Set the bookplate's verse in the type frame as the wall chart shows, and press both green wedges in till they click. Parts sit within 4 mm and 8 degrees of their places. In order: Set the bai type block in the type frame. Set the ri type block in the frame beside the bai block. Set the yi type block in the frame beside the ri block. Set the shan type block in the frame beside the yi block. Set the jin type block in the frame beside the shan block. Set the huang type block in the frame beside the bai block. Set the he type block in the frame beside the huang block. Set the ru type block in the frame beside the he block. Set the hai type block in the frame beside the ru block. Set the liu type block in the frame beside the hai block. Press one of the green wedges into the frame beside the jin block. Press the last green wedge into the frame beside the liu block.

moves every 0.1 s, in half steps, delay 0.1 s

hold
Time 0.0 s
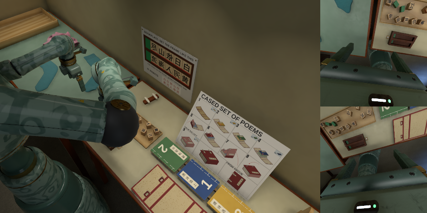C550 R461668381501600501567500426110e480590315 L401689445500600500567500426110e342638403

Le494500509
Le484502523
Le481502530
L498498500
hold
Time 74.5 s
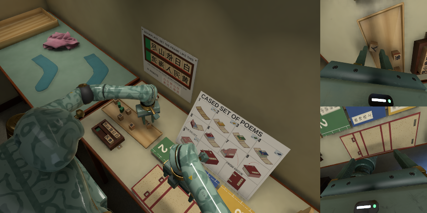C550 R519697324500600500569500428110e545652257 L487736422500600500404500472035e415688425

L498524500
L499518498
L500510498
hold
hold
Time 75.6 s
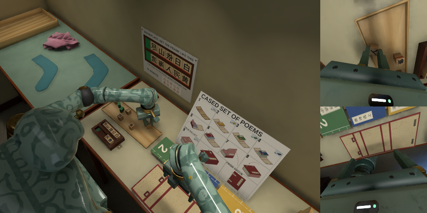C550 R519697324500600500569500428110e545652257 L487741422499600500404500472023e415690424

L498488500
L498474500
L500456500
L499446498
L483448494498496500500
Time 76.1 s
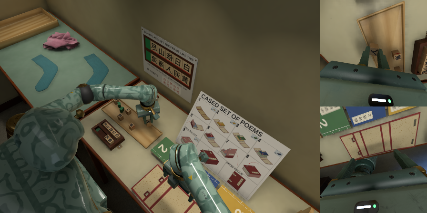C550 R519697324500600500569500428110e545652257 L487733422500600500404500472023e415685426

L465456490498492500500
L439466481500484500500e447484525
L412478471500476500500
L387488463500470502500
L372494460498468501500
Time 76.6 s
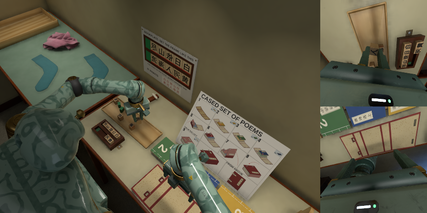C550 R519697324499600500569500428110e545652257 L468725417501600501410501456023e398680433

L364498456498466501500
L364502456497464503500
L380504460497468503500
L401508467498474501500
L432514476500482502500
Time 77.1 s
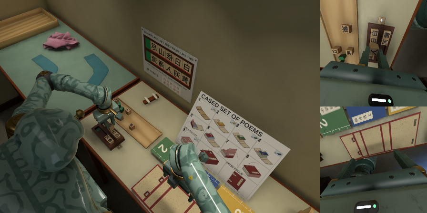C550 R519697324500600500569500428110e545652257 L436726407501600500426501432023e369675434

L460520487500490502500
L483526494
L494530499
L498524500
L500516500
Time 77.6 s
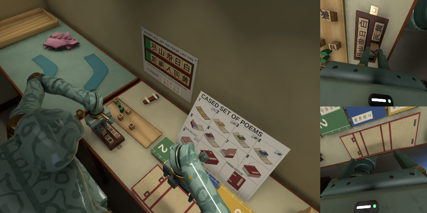C550 R519697324500600500569500428110e545652257 L431732405500600500430500429023e364677432

L500508498
hold
hold
hold
L501502496500498500500
L503508495
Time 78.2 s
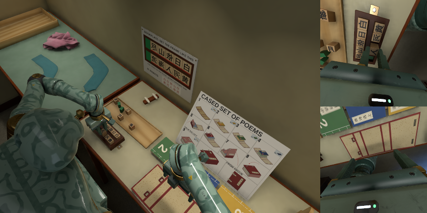C550 R519697324500600500569500428110e545652257 L431734405500600500430500429023e364678432

L503516495
L503520497
L503518497
L503514497
L503508497
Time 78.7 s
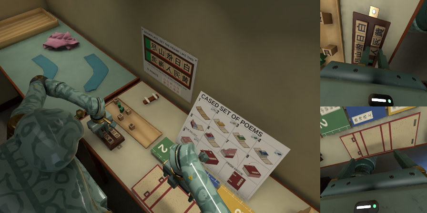C550 R519697324500600500569500428110e545652257 L432738404500600500430500428023e365681432

L500506498
hold
hold
hold
L500498500500500500510
L500498500500500500506
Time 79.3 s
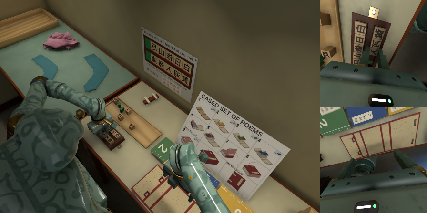C550 R519697324500600500569500428110e545652257 L432739404500600500430500428024e366681431

hold
hold
L500486500
L500464500
L504452501500494500506
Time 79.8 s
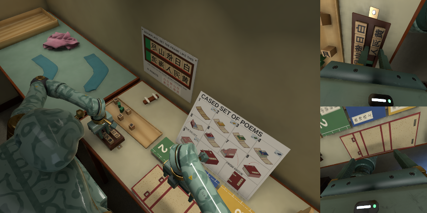C550 R519697324500600500569500428110e545652257 L433737404500600500430500428029e366680432

L511458505500482500500
L526470512500462500500
L542482522500442502500
L557490530500422502500
L570494535502404500500
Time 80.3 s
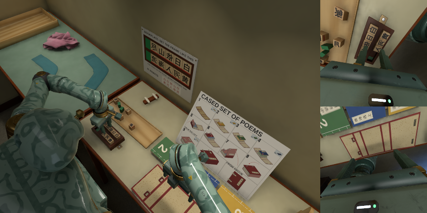C550 R519697324500600500569500428110e545652257 L440728407500600500458499409035e374675434

L575496538502396500500e564496507
L577498539502394500500
L571502537502400499500
L560504533502414499500
L544508523500436498500
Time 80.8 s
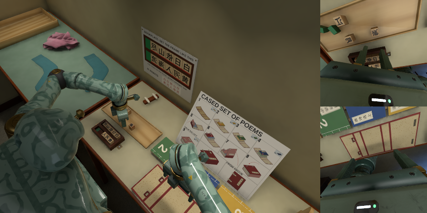C550 R519697324500600500569500428110e545652257 L459728417499600500548500412035e391673435

L527514515500458498500
L515520508500478498500
L505524503
L500522500
L499516498
